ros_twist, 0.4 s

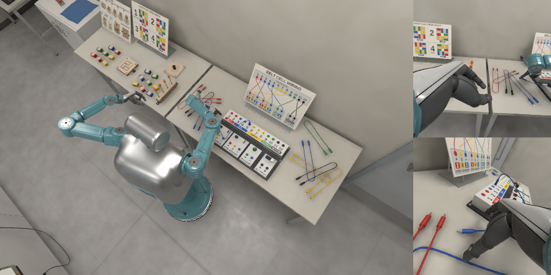R 568 -96 867, 31 -5 -95, -12 -99 1, 71, tips 15 -12 123, 15 105 124, 7 43 74. L 377 323 1060, 6 -70 -71, -100 -9 0, 9, tips 15 -29 125, 15 -64 126, 6 -44 75. Base. Camera -159 -583 2387, 31 27 -91, 41 -90 -13

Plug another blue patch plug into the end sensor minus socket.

right_twist: {linear: {x: -0.001, y: -0.010, z: -0.033}, angular: {x: 0.07, y: -0.20, z: 0.27}}
right_gripper: {position: 0.044}
right_thumb: {thumb_x: 0.000, thumb_y: 0.048, thumb_z: -0.009}
right_index: {index_x: 0.000, index_y: -0.051, index_z: -0.016}
right_middle: {middle_x: 0.000, middle_y: 0.000, middle_z: 0.000}
left_twist: {linear: {x: 0.000, y: 0.000, z: 0.000}, angular: {x: 0.00, y: 0.00, z: 0.00}}
left_gripper: {position: 0.009}
left_thumb: {thumb_x: 0.000, thumb_y: 0.000, thumb_z: 0.000}
left_index: {index_x: 0.000, index_y: 0.000, index_z: 0.000}
left_middle: {middle_x: 0.000, middle_y: 0.000, middle_z: 0.000}
cmd_vel: {linear: {x: 0.000, y: 0.000}, angular: {z: 0.000}}
